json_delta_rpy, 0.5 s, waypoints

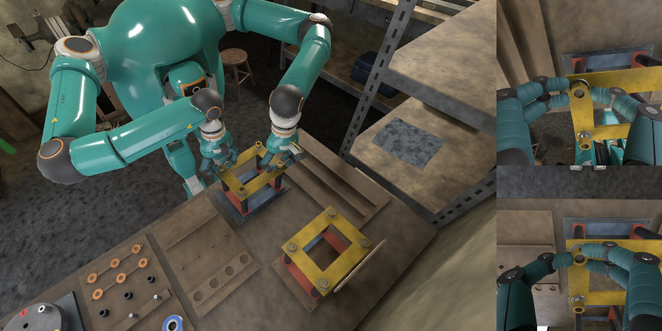R 399 -74 134, 0 0 -100, -5 100 0, 11, tips 0 -15 129, 12 11 129, -12 15 131. L 502 65 131, 1 0 -100, -16 -99 0, 23, tips 0 21 129, 12 -20 131, -12 -19 131. Base. Camera 794 -251 705, -49 34 -80, 62 79 -5

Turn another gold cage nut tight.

{"right": {"position": {"x": 0.7, "y": 1.7, "z": -1.1}, "rotation": {"roll": 0.1, "pitch": -0.1, "yaw": -62.9}, "grip": 0.00, "thumb": {"thumb_x": 0.0, "thumb_y": 4.4, "thumb_z": -1.7}, "index": {"index_x": 0.0, "index_y": -2.8, "index_z": -1.4}, "middle": {"middle_x": 0.0, "middle_y": -6.8, "middle_z": -3.2}}, "left": {"position": {"x": 0.9, "y": 0.2, "z": 0.4}, "rotation": {"roll": -0.3, "pitch": 0.3, "yaw": 62.1}, "thumb": {"thumb_x": 0.0, "thumb_y": -1.0, "thumb_z": 0.0}, "index": {"index_x": 0.0, "index_y": -0.1, "index_z": -0.1}, "middle": {"middle_x": 0.0, "middle_y": -0.3, "middle_z": 0.1}}}
